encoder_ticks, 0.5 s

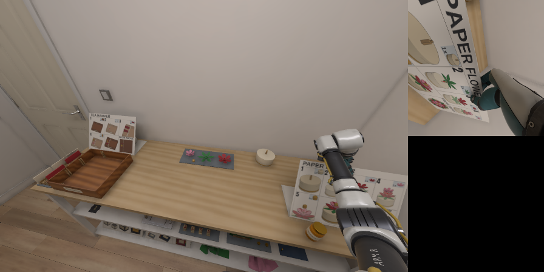R joints 34 52 61 11 -84 -27, 374 -747 247, -54 -50 -68, 84 -32 -44, 2, tips 15 40 124, 23 57 125, 5 57 125, -10 43 56, -22 42 51. Torso joints 421. Base. Camera 81 -23 742, 81 -14 -57, -18 -98 0
2433,2635,2738,2171,1096,1743,2,15,40,124,23,57,125,5,57,125,-10,43,56,-22,42,51,421,0,0,2048

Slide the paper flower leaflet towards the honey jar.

2433,2635,2738,2170,1096,1743,39,15,21,124,24,74,126,6,74,125,-10,41,63,-21,39,57,421,0,0,2048
